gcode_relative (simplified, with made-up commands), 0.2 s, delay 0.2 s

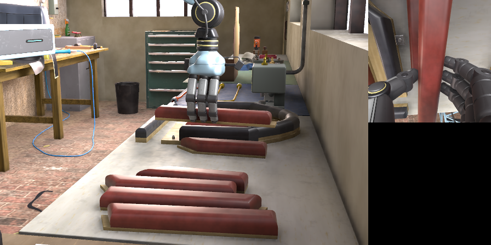R 547 410 125, 1 -4 -100, 12 -99 4, 40, tips 0 -32 174, 30 32 178, 0 31 177, -30 31 177. Camera 1007 -845 394, -38 90 -22, 92 39 0

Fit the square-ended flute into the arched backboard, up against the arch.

G91 G1 X-10.0 Y48.3 Z-0.1 A-0.2 B0.1 C1.3 S25.4
